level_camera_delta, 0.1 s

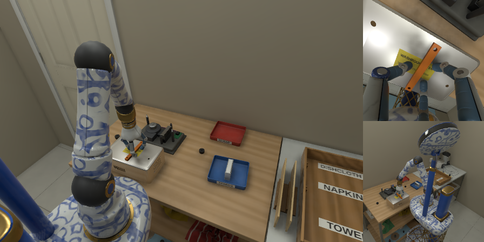R -254 718 743, 0 100 1, 89 0 -45, 46, tips 0 -34 146, 25 15 146, -25 15 146. Base. Camera 828, -3 60 80, 100 5 0

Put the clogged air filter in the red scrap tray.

R500500500500500500504t500501500i503501501m498501500 B500500500
